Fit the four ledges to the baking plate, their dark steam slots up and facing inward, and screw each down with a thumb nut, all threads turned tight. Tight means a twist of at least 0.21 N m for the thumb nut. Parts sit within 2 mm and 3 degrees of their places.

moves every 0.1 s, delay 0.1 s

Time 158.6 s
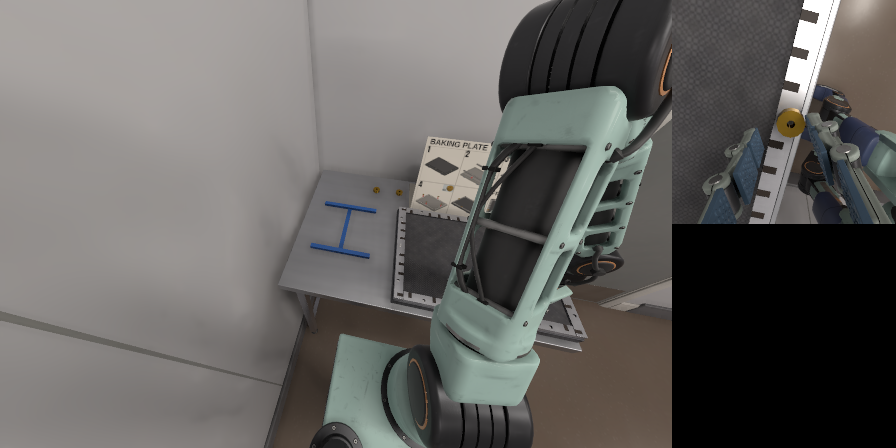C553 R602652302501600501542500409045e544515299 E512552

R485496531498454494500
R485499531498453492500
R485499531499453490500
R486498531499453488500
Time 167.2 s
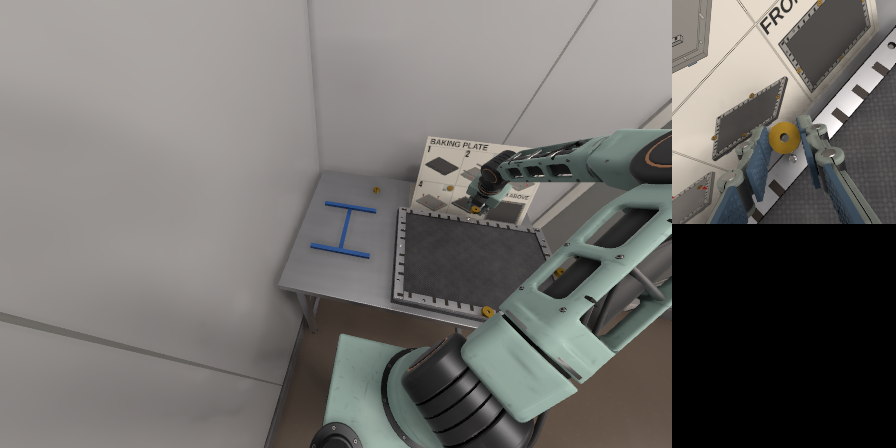C553 R627654387534588532568500426028e595539295 E512552

R491501491
R492502493
R495504496
R498505498
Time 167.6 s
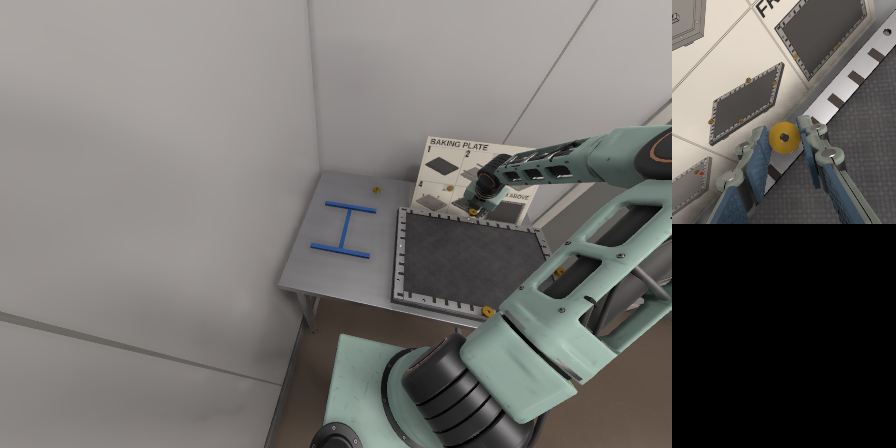C553 R623654384534588532568500427029e594536294 E512552

R500505499
R500505500
R500505500
R500504500
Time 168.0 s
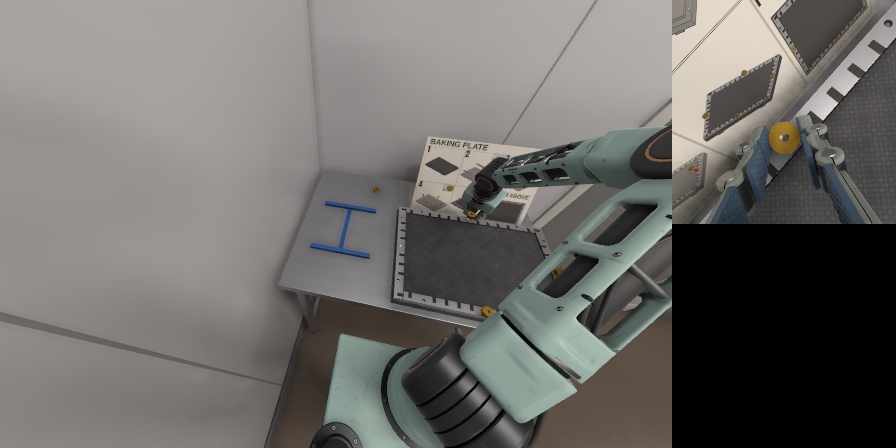C553 R623657383534588532568500426028e593537295 E512552

R500503500
hold
hold
R500501500500505500500
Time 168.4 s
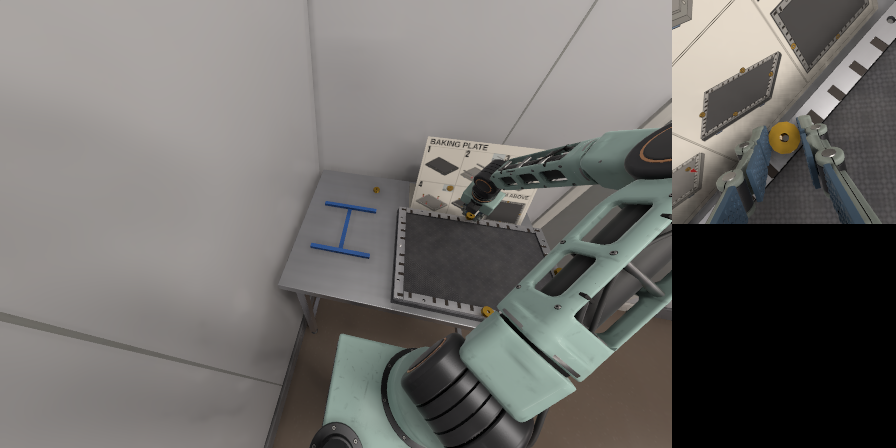C553 R623658383534588532568500426028e594538295 E512552

R501503501499512501500
R503503502496527507500
R504502503493541515500e507530521
R504503502494548520500e511537520
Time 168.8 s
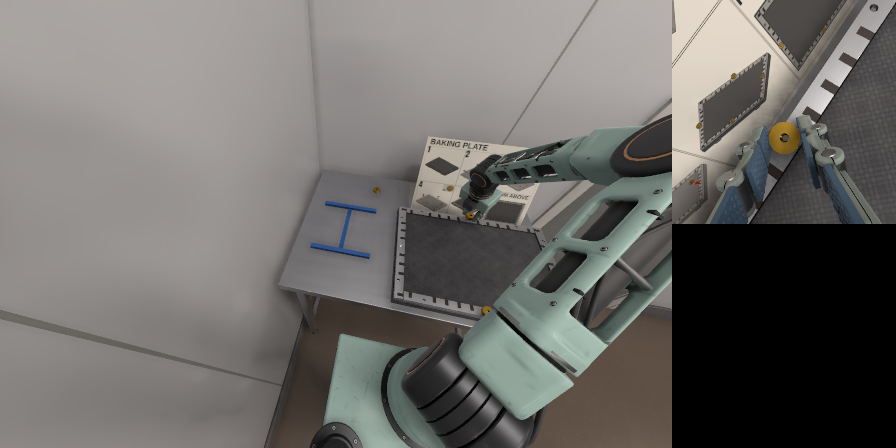C553 R623658384534592517544500410028e594544302 E512552

R503503501498548520500e511534515
R502503500502548520500
R501502500505550519500
R499502500505553511500
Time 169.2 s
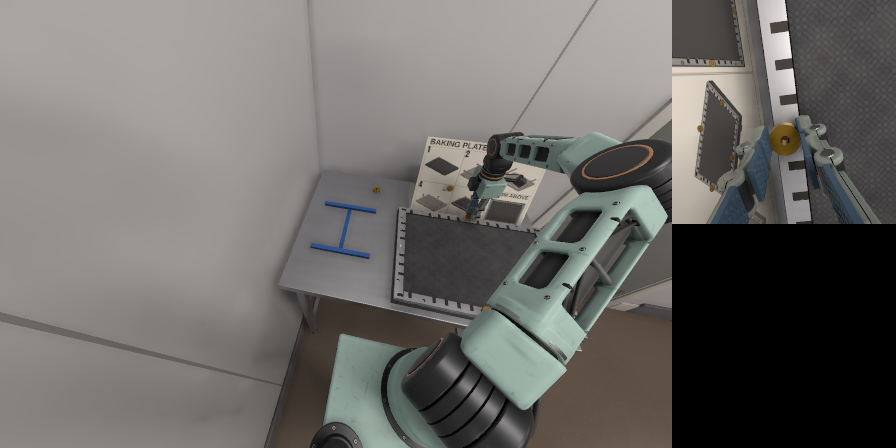C553 R624658384511599498482500402027e598555306 E512552

R498502501502556503500
R497501501500558500500e493495505
R498501502500558500500
R498502502501558500500
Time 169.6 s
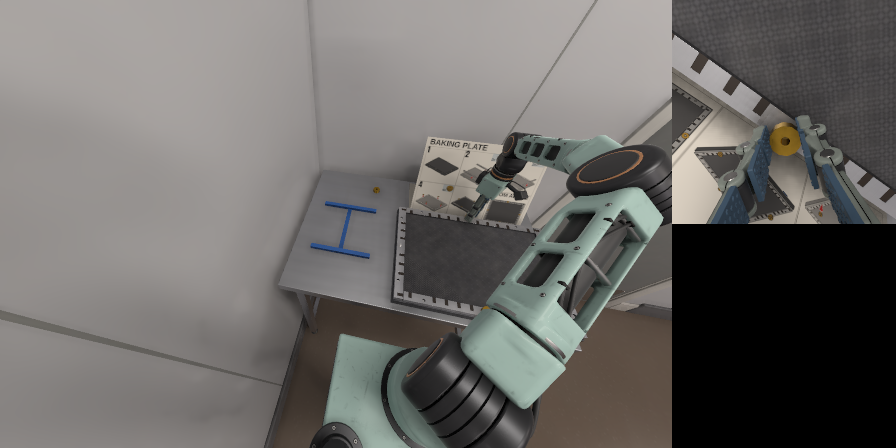C553 R624659383500600500416500446027e598556307 E512552

R499502503501558499500
R499501503500558500500
R500501503500558499500
R500501503500559499500
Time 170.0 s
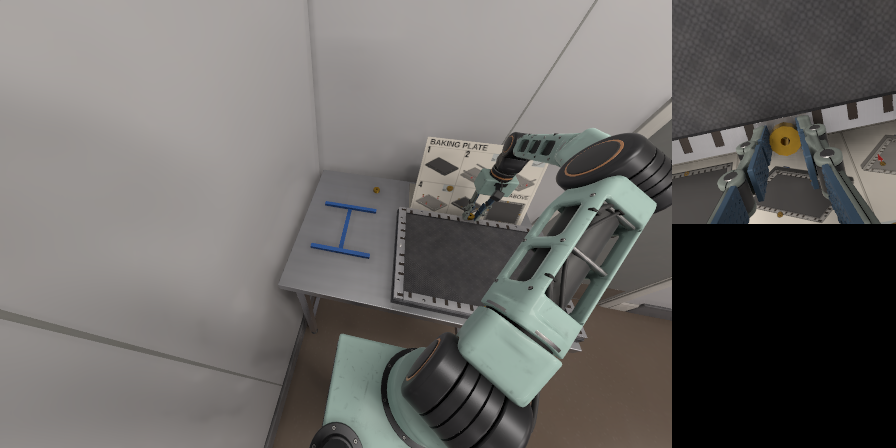C553 R624659383499600500404499528027e593553310 E512552

R501501503501559499500e490496507
R502501503500558498500
R502501503500558498500
R503501502500558498500
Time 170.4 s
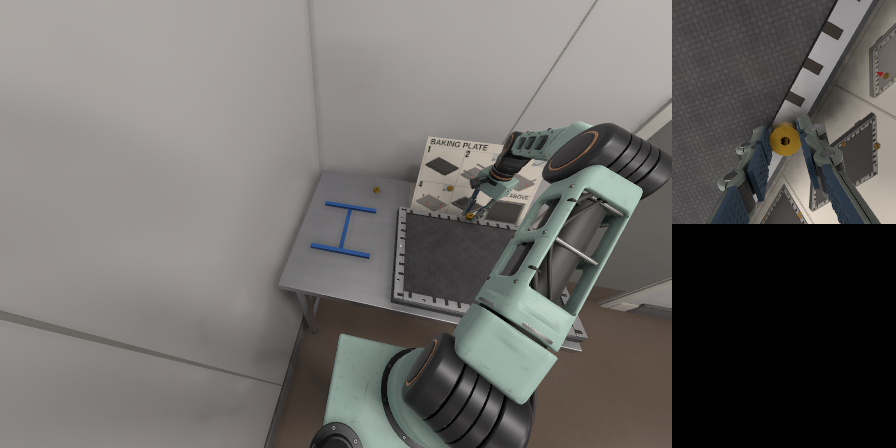C553 R623659384499600500470500595027e587551314 E512552

R503501501500558499500e490499507
R503501501500558499500
R504501500499559499500
R504501499499558499500
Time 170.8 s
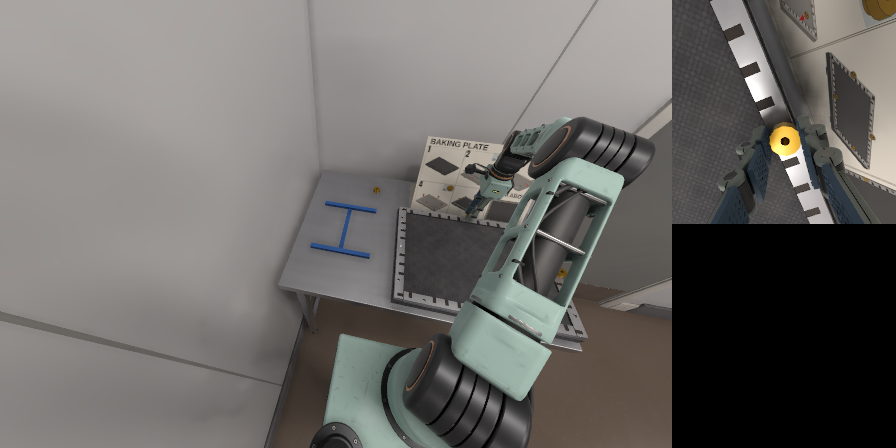C553 R623658384499600501552500585027e582550317 E512552

R503501499499559498500
R503501498499559499500e489501509
R503501498499558499500
R502501497499558499500
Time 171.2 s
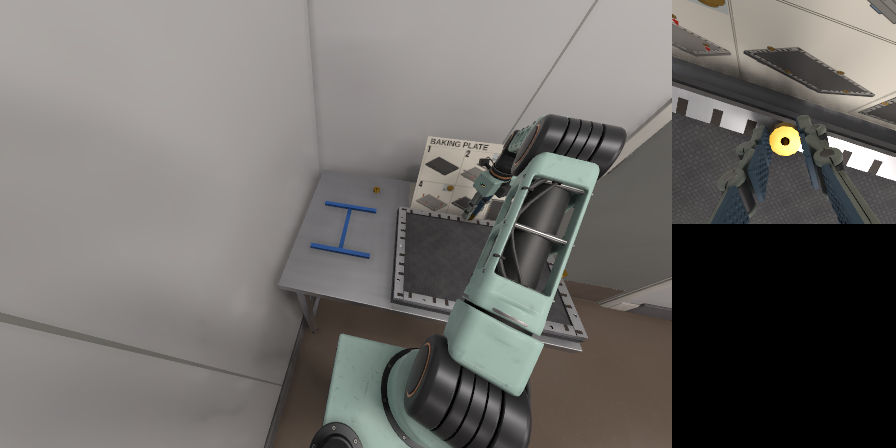C553 R623659385499600501599501515027e577550320 E512552

R502501497499554499500
R501501497498535500500
hold
R500501497499502500500
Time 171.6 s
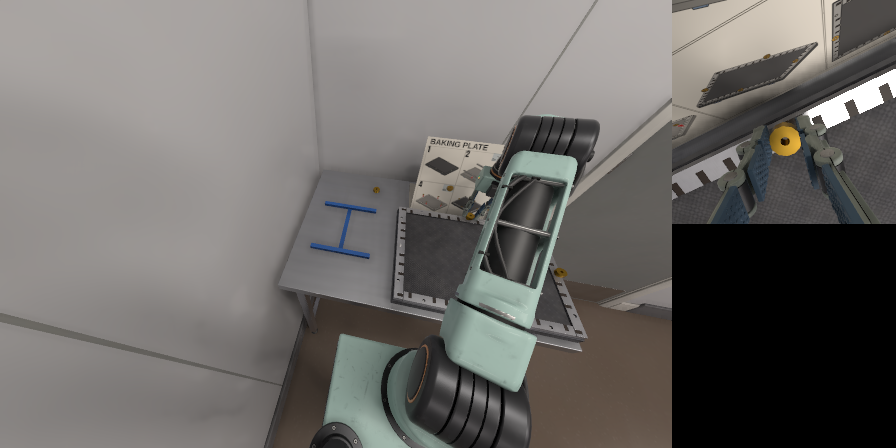C553 R624659385500600501589501455027e574551322 E512552

hold
hold
R500501498499500500512
hold
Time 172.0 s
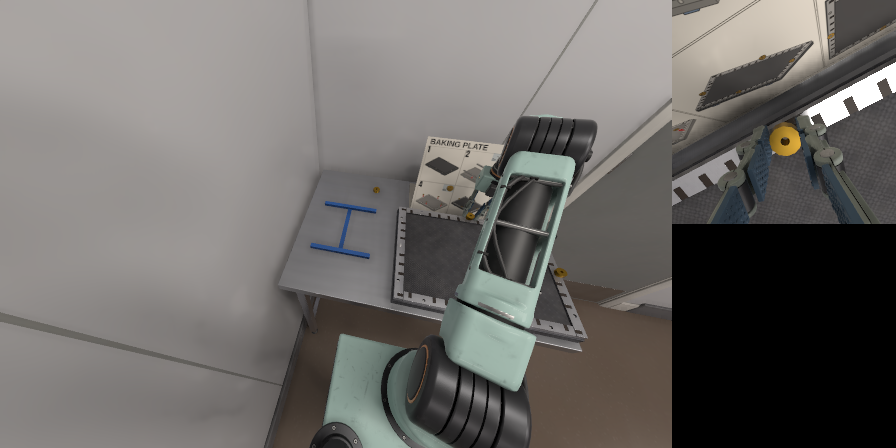C553 R624659385500600501589501455027e574551322 E512552

hold
hold
R499500499500496500500
R499499499500477500500e506496495
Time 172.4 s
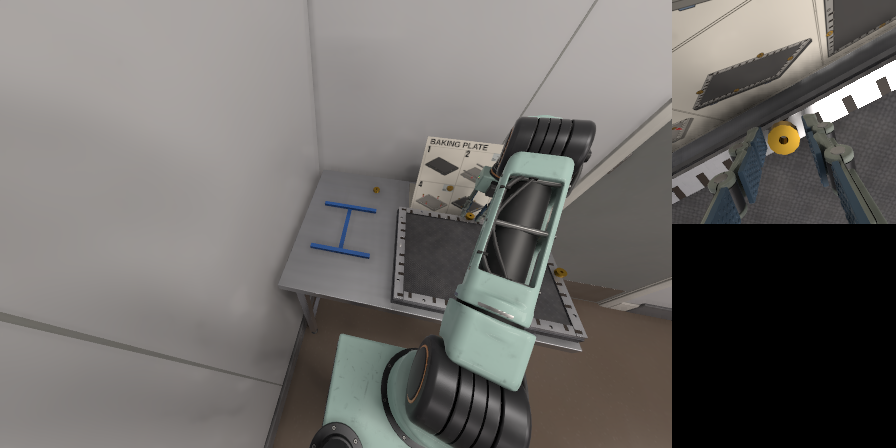C553 R624659384500600500590500456039e574551322 E512552

R499498499500456500500
R500499500500446500500
R500500500500444500500
R500500500500443500500
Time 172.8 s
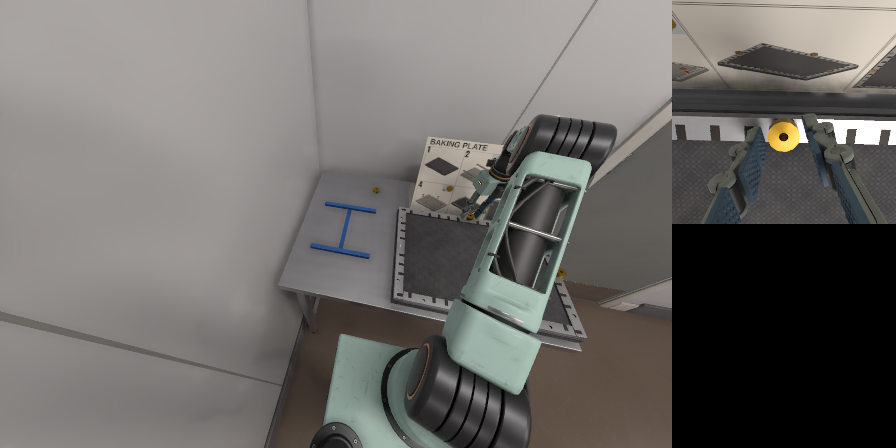C553 R624659384500600500596500528039e578550319 E512552

R500500500500443501500
R500500500500443501500e515502491
R500500500500444501500
R500500500500443500500
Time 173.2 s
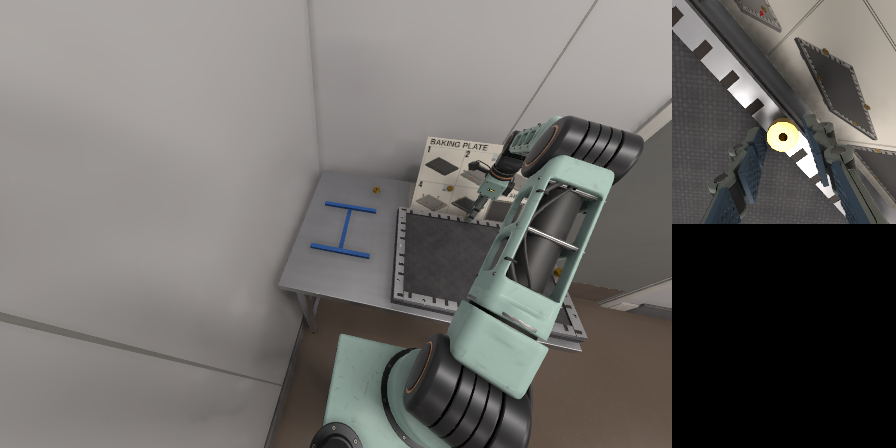C553 R624659384500600500543500590039e584550316 E512552

R500500500500443500500
R499501500500444501500
R500500500500444501500
R500500500500443501500e513504491
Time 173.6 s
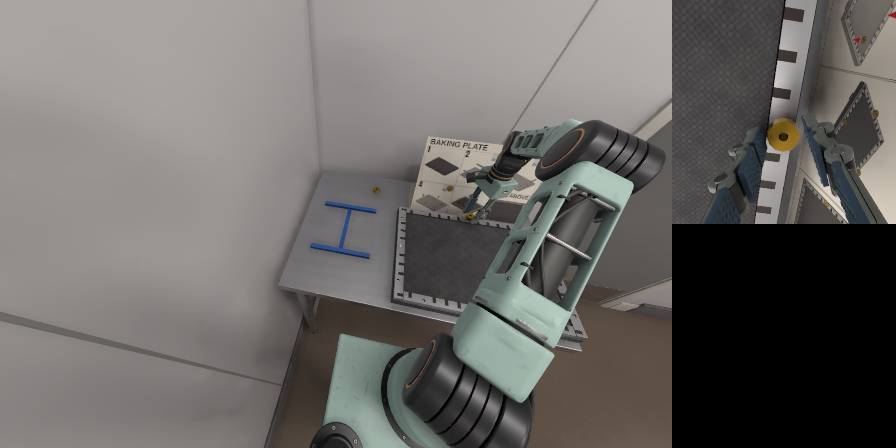C553 R624659384500600500461500592039e588551313 E512552

R500500500500443500500
R501500500500444500500
R500500500500445500500
R500500500500444501500
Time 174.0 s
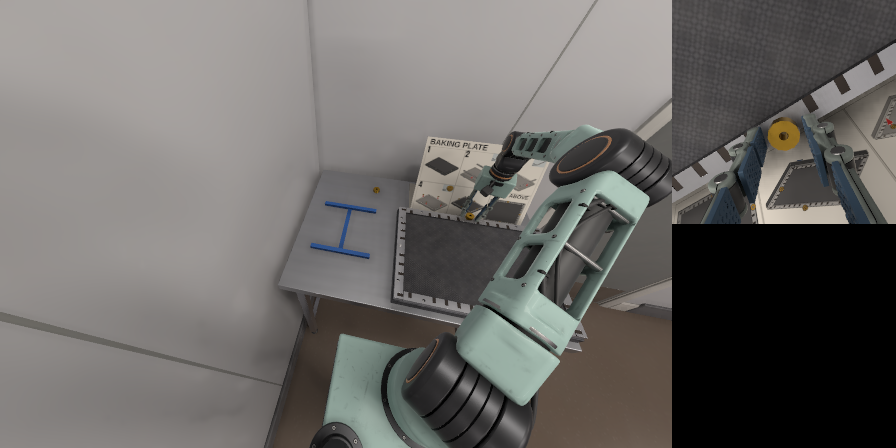C553 R624659384500600500405500530039e593553310 E512552

R500501500500444501500e512508492
R500500500500443500500
R500500500500444500500
R499500500500444500500
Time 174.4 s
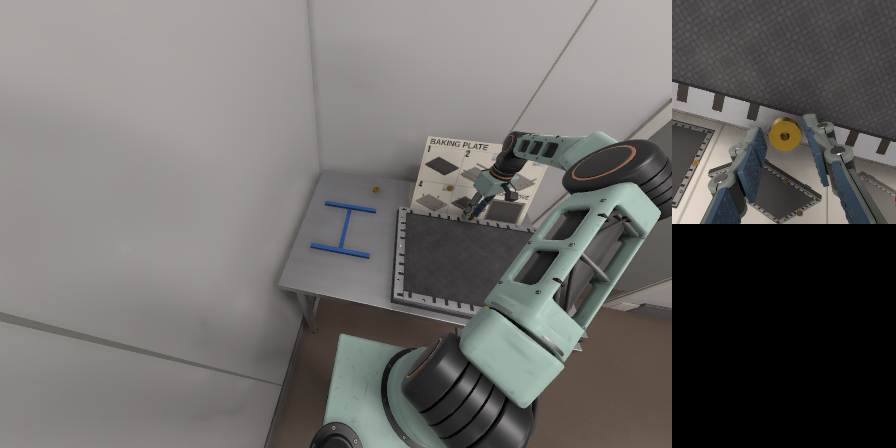C553 R624658384500600500414500450039e597555307 E512552

R500501500500443500500
R500500500500444500500e511509494
R500500500500444501500
R501500500500445501500
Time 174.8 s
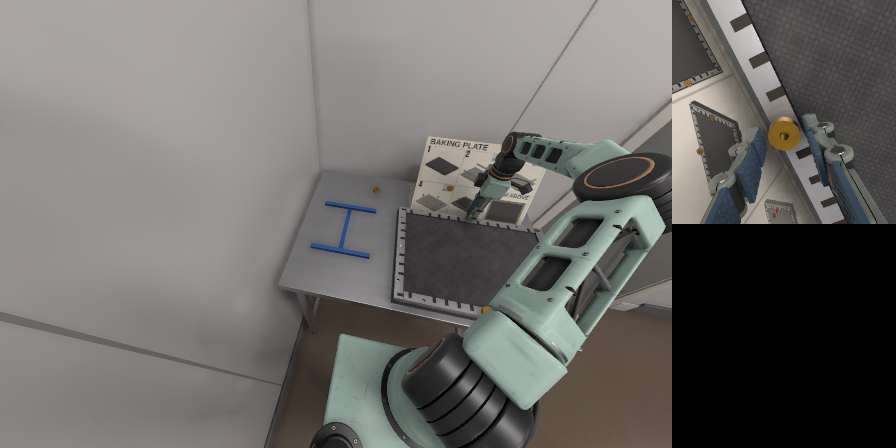C553 R624658384500600500470500405039e600558305 E512552

R500500500500447500500
R499500500500466500500
R499500500500488500500
hold
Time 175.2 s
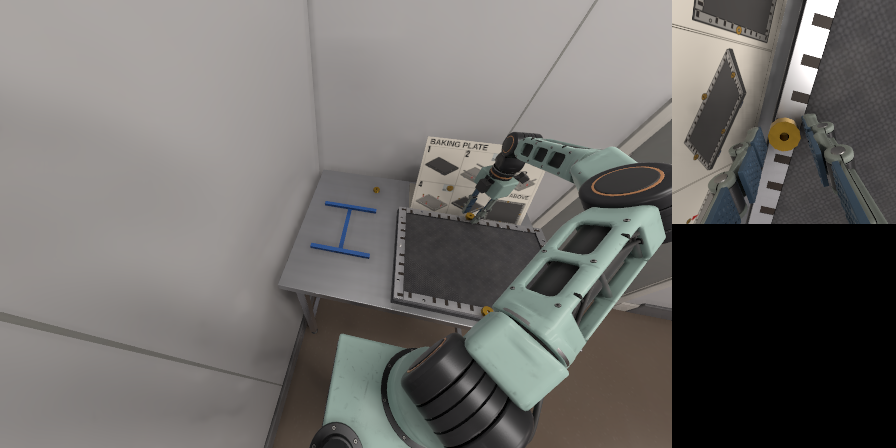C553 R624658384500600500531500405039e603561303 E512552

hold
R500500500500501500461
hold
hold
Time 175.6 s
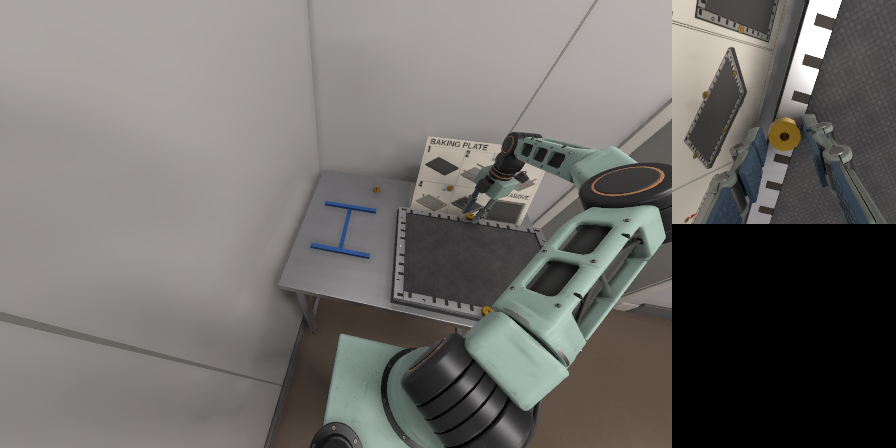C553 R624658384500600500530500405028e603561303 E512552

hold
hold
hold
R500500501500504500500
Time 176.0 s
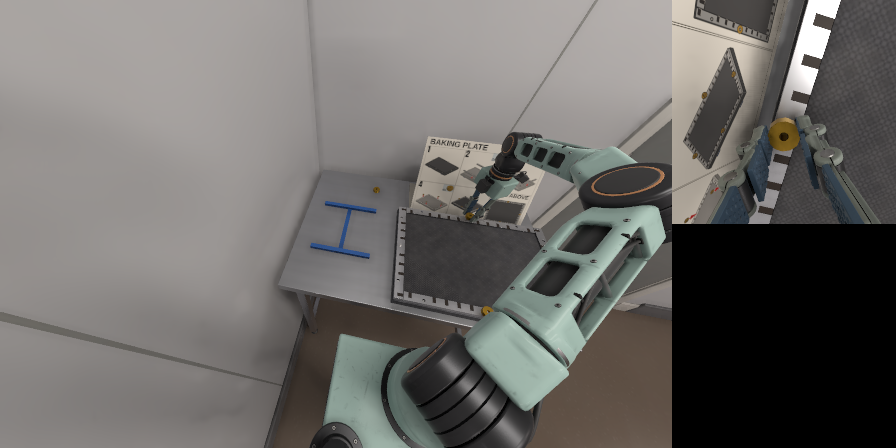C553 R624659384500600500530500405027e603561303 E512552

R501500501500523500500
R501500500500544500500
R501500500500555499500e494493503
R501500500500558499500
